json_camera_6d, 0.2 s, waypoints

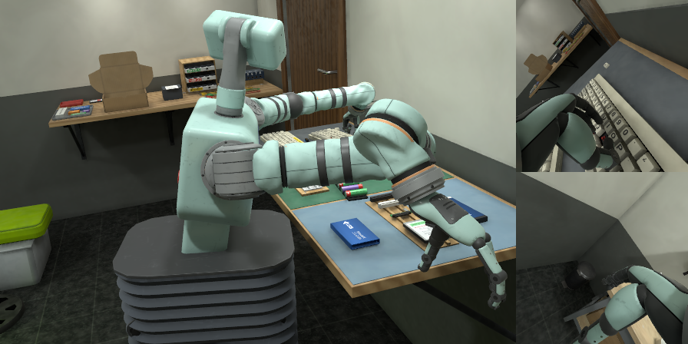R 252 135 612, 9 93 35, 61 22 -76, 81, tips 13 -10 103, 18 89 104, 3 90 105. L 358 -142 1872, 9 93 35, 45 27 -85, 14, tips 14 -20 92, 15 -57 92, 5 -37 62. Base. Camera 1413, -9 -93 -35
{"right": {"position": [0.252, 0.135, 0.612], "rotation": [0.790, -0.280, 0.545, 0.606, 0.224, -0.763], "gripper": 0.081, "thumb": [0.013, -0.010, 0.103], "index": [0.018, 0.089, 0.104], "middle": [0.003, 0.090, 0.105]}, "left": {"position": [0.358, -0.142, 1.872], "rotation": [0.886, -0.236, 0.399, 0.455, 0.272, -0.848], "gripper": 0.014, "thumb": [0.014, -0.020, 0.092], "index": [0.015, -0.057, 0.092], "middle": [0.005, -0.037, 0.062]}, "base": [0.000, 0.000, 0.000]}

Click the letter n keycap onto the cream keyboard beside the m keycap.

{"right": {"position": [0.252, 0.135, 0.612], "rotation": [0.790, -0.280, 0.545, 0.606, 0.224, -0.763], "gripper": 0.081, "thumb": [0.013, -0.010, 0.103], "index": [0.018, 0.089, 0.104], "middle": [0.003, 0.090, 0.105]}, "left": {"position": [0.359, -0.141, 1.873], "rotation": [0.886, -0.235, 0.400, 0.455, 0.272, -0.848], "gripper": 0.013, "thumb": [0.014, -0.021, 0.091], "index": [0.015, -0.057, 0.092], "middle": [0.005, -0.037, 0.062]}, "base": [0.000, 0.000, 0.000]}
